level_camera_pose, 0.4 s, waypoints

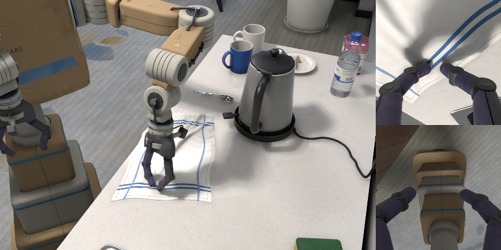R -412 683 706, -1 100 0, -96 -1 -28, 59, tips 0 -38 146, 0 37 147. L -89 761 653, -10 95 -28, 73 -12 -67, 11, tips 0 10 146, 0 -18 148. Camera 1690, -1 65 76, 100 2 0
R397671426499600500404499472059t500500500i500500500 L478690413490595472573488433011t500500500i500500500

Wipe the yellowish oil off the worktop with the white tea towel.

L475692400491595471574487434002i500508501
